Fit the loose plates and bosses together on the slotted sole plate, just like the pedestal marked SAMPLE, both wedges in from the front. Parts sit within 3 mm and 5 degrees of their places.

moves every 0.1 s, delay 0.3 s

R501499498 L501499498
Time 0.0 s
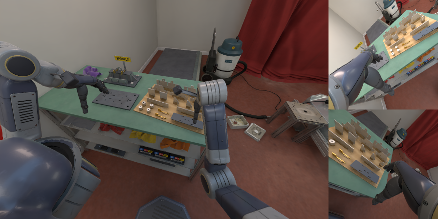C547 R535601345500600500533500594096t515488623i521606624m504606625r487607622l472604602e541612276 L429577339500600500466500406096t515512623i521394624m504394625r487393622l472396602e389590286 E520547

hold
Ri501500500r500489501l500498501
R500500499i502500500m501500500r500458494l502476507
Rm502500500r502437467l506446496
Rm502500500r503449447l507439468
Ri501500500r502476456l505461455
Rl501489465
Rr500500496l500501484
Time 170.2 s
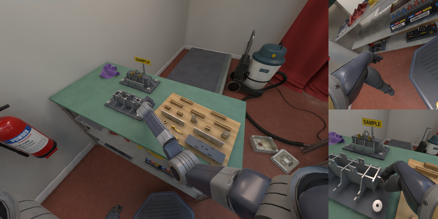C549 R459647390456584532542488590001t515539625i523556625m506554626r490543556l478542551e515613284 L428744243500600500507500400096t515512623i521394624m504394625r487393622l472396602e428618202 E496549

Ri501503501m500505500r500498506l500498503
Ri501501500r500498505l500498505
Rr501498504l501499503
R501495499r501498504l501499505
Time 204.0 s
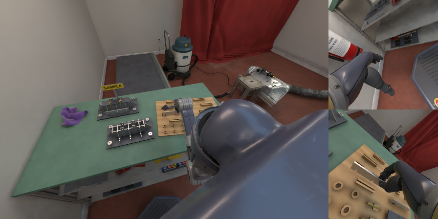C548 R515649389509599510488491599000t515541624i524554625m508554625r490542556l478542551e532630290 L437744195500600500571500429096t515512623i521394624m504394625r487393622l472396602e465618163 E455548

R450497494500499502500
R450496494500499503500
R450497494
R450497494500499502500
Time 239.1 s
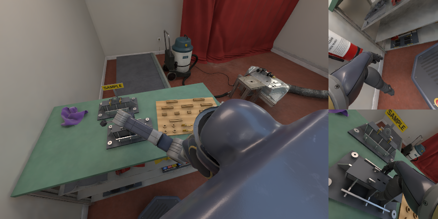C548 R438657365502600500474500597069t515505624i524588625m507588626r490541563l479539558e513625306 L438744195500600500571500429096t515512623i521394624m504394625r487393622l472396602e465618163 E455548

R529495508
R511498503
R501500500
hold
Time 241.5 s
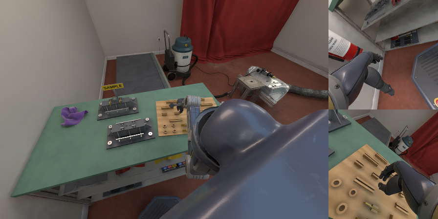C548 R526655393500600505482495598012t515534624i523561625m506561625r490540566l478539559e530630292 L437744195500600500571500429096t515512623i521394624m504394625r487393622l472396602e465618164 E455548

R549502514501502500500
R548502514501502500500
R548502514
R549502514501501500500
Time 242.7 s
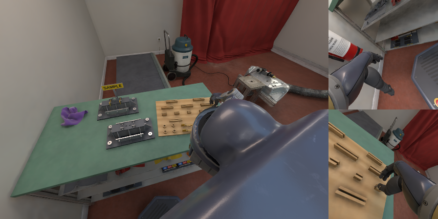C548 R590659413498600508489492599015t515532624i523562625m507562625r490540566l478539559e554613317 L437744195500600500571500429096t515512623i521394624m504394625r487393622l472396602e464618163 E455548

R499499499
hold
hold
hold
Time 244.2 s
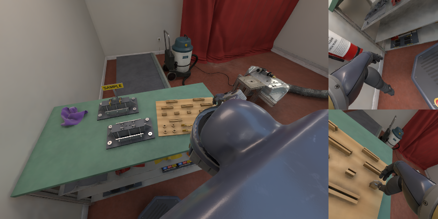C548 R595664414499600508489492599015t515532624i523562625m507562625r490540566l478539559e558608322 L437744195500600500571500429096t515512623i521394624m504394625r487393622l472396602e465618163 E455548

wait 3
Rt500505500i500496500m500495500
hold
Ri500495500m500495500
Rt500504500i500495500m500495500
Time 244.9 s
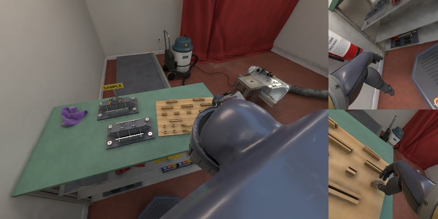C548 R595666414499600508489492599014t515532624i523562625m507562625r490540566l478539559e558607322 L437744195500600500571500429096t515512623i521394624m504394625r487393622l472396602e464618163 E455548

Rt500504500i500495500m500495500
Ri500495500m500495500
Rt500501500i500499500m500499500
Rt501509497i499497499m499496498r500500499l501501499
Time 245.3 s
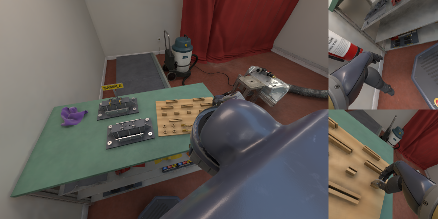C548 R595666414499600508489492599004t515537624i524557625m507556625r490540566l478539559e558607322 L437744195500600500571500429096t515512623i521394624m504394625r487393622l472396602e464618163 E455548

Rt501517494i498494497m499493496r500500497l501501498
Rt502521491i498491496m499491494l501500497
Rt502519492r500500497l501500497
Rt502520492i498490496m499490495r500500497
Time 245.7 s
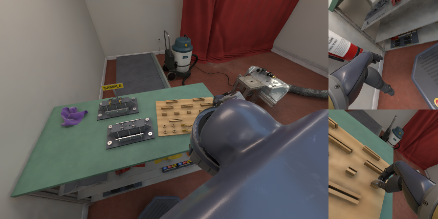C548 R595666414499600508489492599000t515539625i524554626m506554626r490540566l479539559e558607322 L437744195500600500571500429096t515512623i521394624m504394625r487393622l472396602e465618163 E455548

Rt502519492r500500497l500500498
Rr500500497l500500498
hold
Rr500501497l500501498
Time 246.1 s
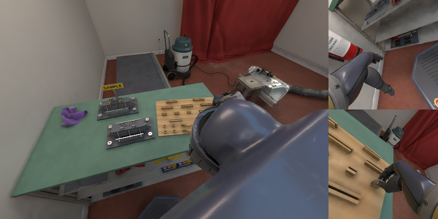C548 R595666414499600508489492599000t516540624i524554625m506554625r490540562l479539556e558607322 L437744195500600500571500429096t515512623i521394624m504394625r487393622l472396602e464618163 E455548

R499492499
R499480499
R493469497r500501498l500501498
R481465494
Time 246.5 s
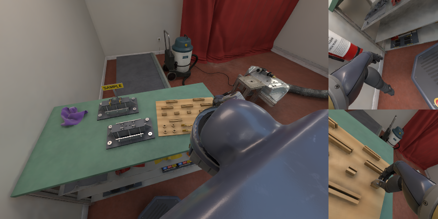C548 R595666414499600508489492599000t516540624i523554625m506553625r490540559l479540553e558608322 L437744195500600500571500429096t515512623i521394624m504394625r487393622l472396602e464618163 E455548

R469471490500499500500
R459483487t501519492r499501499l500501500
R453492485499498500500
R451495485
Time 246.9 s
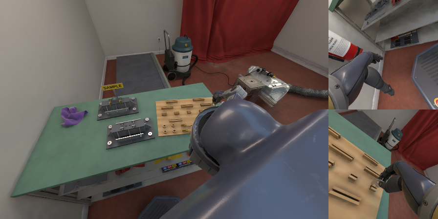C548 R590653413499600509489491599000t516540624i523554625m506553625r490541557l478541551e556611319 L437744195500600500571500429096t515512623i521394624m504394625r487393622l472396602e464618163 E455548

R452496485500498501500
R452497484
R452496484
R452496484500498500500
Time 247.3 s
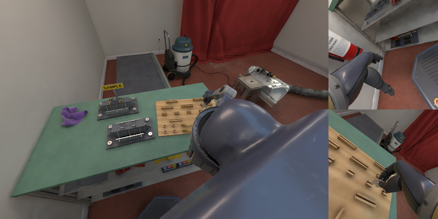C548 R567649405499600508486492599000t515540624i523554625m506553625r490542556l478542551e544622309 L437744195500600500571500429096t515512623i521394624m504394625r487393622l472396602e465618163 E455548

R452496484
R452496485
R453497485500498501500
R453497485
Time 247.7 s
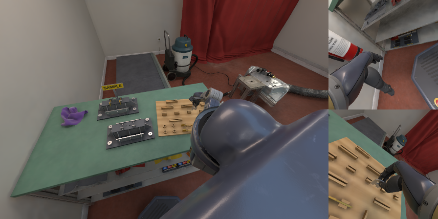C548 R545647399499600509484491598000t515540624i523554625m506553625r490542556l478542551e535628300 L437744195500600500571500429096t515512623i521394624m504394625r487393622l472396602e465618163 E455548

R453496485499499500500
R453496484499498500500
R452497484
R452496485500499500500
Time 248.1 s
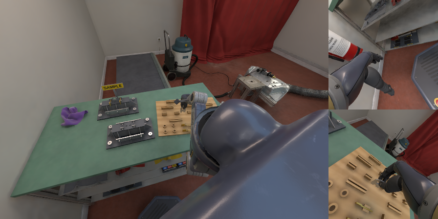C548 R527646393499600509483491598000t515540624i523554625m506553625r490542556l478542551e531630294 L437744195500600500571500429096t515512623i521394624m504394625r487393622l472396602e465618163 E455548

R453496485500499500500
R453496485500498501500e500500498
R453496485500498501500e500500502
R454496485500499500500e498499505
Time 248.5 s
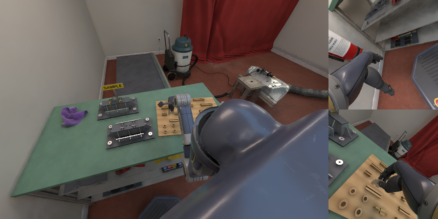C548 R503644385499600508481492598000t515540624i523554625m506553625r490542556l478542551e527631289 L438744195500600500571500429096t515512623i521394624m504394625r487393622l472396602e465618163 E455548

R453497484500499500500e496499509
R453497485500498500500
R453496485
R453495485500499501500
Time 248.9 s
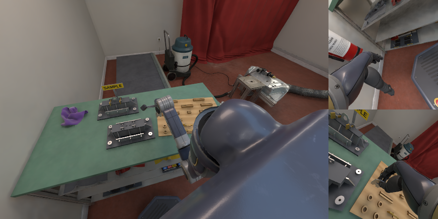C548 R481643379498600509479491597000t515540624i523554625m506553625r490542556l478542551e527631291 L438744195500600500571500429096t515512623i521394624m504394625r487393622l472396602e465618164 E455548

R453496485500498501500
R453496484500498500500
R455497485
R456498486500499500500
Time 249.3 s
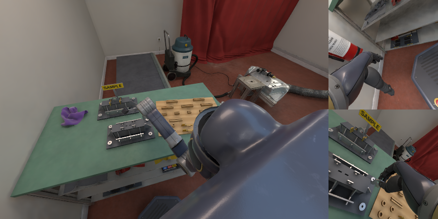C548 R460641372498600508476491597000t515540624i523554625m506553625r490542556l478542551e522629299 L438744195500600500571500429096t515512623i521394624m504394625r487393622l472396602e465618163 E455548

R463501488
R473507490500499501500
R484508493500499501500
R495503497
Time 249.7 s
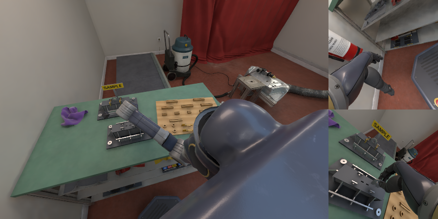C548 R442641367498600509475491596000t515540624i523554625m506553625r490542556l478542551e516626306 L438744195500600500571500429096t515512623i521394624m504394625r487393622l472396602e465618163 E455548

hold
hold
R501500500
R501500500500499500500
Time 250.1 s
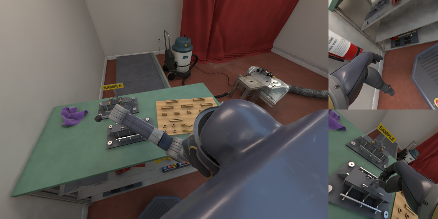C548 R436644364498600508474491596000t515540624i523554625m506553625r490542556l478542551e512625307 L438744195500600500571500429096t515512623i521394624m504394625r487393622l472396602e465618163 E455548

R501500499501497501500
R501501498502497501500
R501503499
R502505500
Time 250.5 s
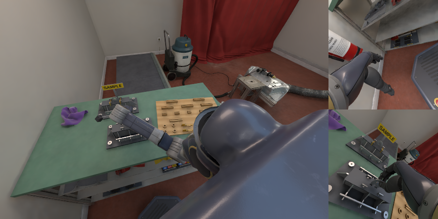C548 R436644365497600509472491596000t515540624i523554625m506553625r490542556l478542551e513625307 L438744195500600500571500429096t515512623i521394624m504394625r487393622l472396602e465618163 E455548

R501506500
R501505499
R501504499e503499501
R501505499
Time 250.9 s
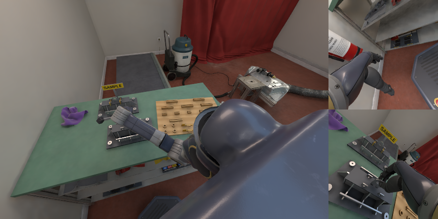C548 R436646365496599510471489595000t515540624i523554625m506553625r490542556l478542551e514626305 L438744195500600500571500429096t515512623i521394624m504394625r487393622l472396602e465618163 E455548

R501505499
R501505499
R501503499
hold
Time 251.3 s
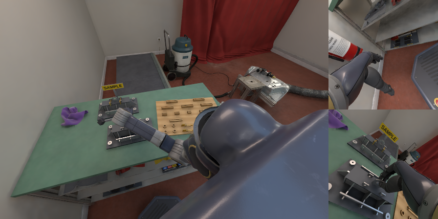C548 R436649364497599510471489595000t515540624i523554625m506553625r490542556l478542551e515626305 L438744195500600500571500429096t515512623i521394624m504394625r487393622l472396602e465618164 E455548

hold
Rt501516494r500501500
Rt500507497i499496498m500496498
Rt500499500i500501500m500501500r500499500
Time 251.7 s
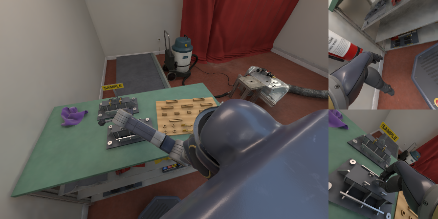C548 R436650365496599510471489595000t515540624i523554625m506553625r490542556l478542551e515626305 L438744195500600500571500429096t515512623i521394624m504394625r487393622l472396602e465618164 E455548

Rt500499500i500502500m500502500r500499500
Rt500498500i500503500m500503500
Rt500497500i500504500m500504500
Rt500494500i500506500m500507500r500499502l500499501
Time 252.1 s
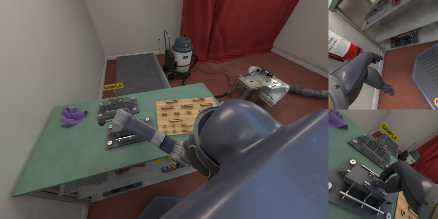C548 R436650364496599510471489595002t515538624i523555625m506555626r490541556l478542551e515626305 L438744195500600500571500429096t515512623i521394624m504394625r487393622l472396602e465618164 E455548

Rt500495500r500499506l501498505
Rm500503500l500499503
Rl501499505
Rr500500502l500499504
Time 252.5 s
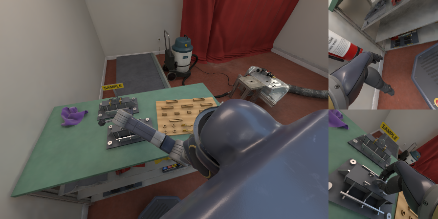C548 R436650364497599510471490595013t515533624i523561625m506561625r490540559l478541553e515626305 L438744195500600500571500429096t515512623i521394624m504394625r487393622l472396602e465618164 E455548

R506488501r500500502
R513472501r500500502
R525476503501501496500r500500502l501500501
R539494504502502492500r500500502
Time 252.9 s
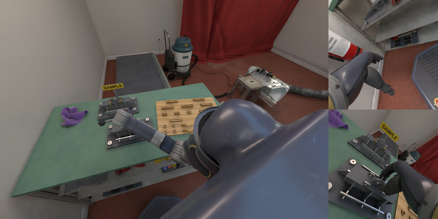C548 R437649364497599510471490595015t515532624i523562625m506562625r490540563l478539558e515626305 L438744195500600500571500429096t515512623i521394624m504394625r487393622l472396602e465618164 E455548

R545507505502503490500
R546512505502503490500
R546514505503503489500
R546515505503503489500
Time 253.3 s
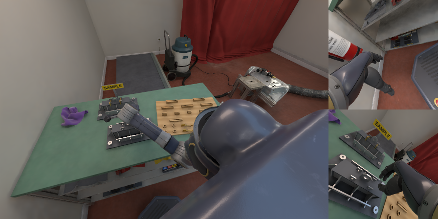C548 R453643367506599512473490596015t515532624i523562625m506562625r490540565l479539559e520628301 L438744195500600500571500429096t515512623i521394624m504394625r487393622l472396602e465618164 E455548

R545515505502503489500
R545515505502503489500
R546515506502503490500
R546515506502503490500
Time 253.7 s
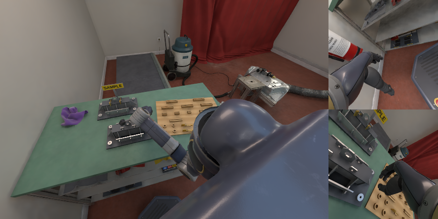C548 R473650369523596515476491597015t515532624i523562625m506562625r490540566l479539559e525631290 L438744195500600500571500429096t515512623i521394624m504394625r487393622l472396602e465618164 E455548

R545515505502503489500
R545515505502503489500
R546515506502503489500
R546515506501503490500
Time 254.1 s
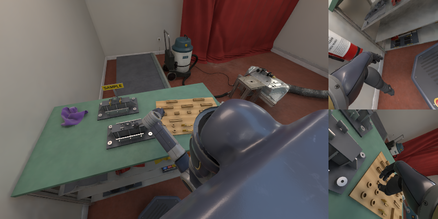C548 R494657372539591516479492597015t515532624i523562625m506562625r490540566l479539559e527632279 L438744195500600500571500429096t515512623i521394624m504394625r487393622l472396602e465618164 E455548

R544515505501502490500
R542515505501502490500
R537513504501502491500
R529510503501502493500
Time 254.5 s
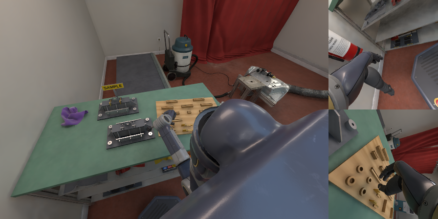C548 R515663375554583516481493598015t515532624i523562625m506562625r490540566l479539559e527631272 L438744195500600500571500429096t515512623i521394624m504394625r487393622l472396602e465618164 E455548

R518505502501501496500
hold
R501500500
hold
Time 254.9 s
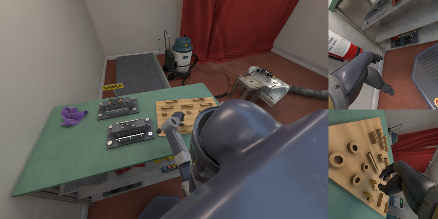C548 R528668376562577515483494598015t515532624i523562625m506562625r490540566l479539559e526631269 L438744195500600500571500429096t515512623i521394624m504394625r487393622l472396602e465618164 E455548

hold
R500503500
R501508500
R501511500
R501513500
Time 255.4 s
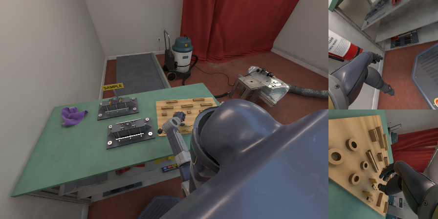C548 R529668377562577516483494598015t515532624i523562625m506562625r490540566l479539559e526631269 L438744195500600500571500429096t515512623i521394624m504394625r487393622l472396602e465618164 E455548

R500512500
R500510500
R500506499
hold
